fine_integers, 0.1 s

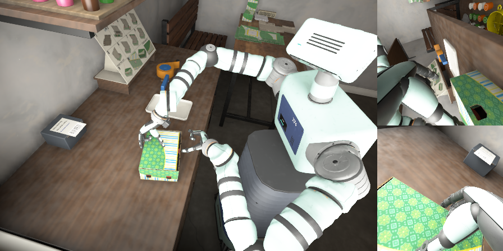R 629 -13 74, -17 33 -93, 97 -9 -21, 54, tips 12 -10 103, 13 76 107, 5 36 62. L 486 -25 99, 81 -29 -50, 27 96 -12, 60, tips 13 10 103, 13 -88 104, 5 -36 62. Base. Camera 544 503 725, -8 -70 -71, -100 3 8
62852,-1317,7361,-20762,-18379,-1273,5393,1235,-1043,10305,1316,7585,10667,531,3634,6200,48555,-2484,9899,2170,20960,-2935,5951,1250,973,10250,1312,-8840,10408,535,-3636,6203,0,0,0

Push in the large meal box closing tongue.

63351,-1475,8691,-20764,-18387,-1292,5963,1356,-1098,10305,1316,8785,10367,532,3701,6191,48449,690,13530,1775,22021,-2946,5949,1250,973,10350,1327,-8952,10428,537,-3659,6135,3,0,0
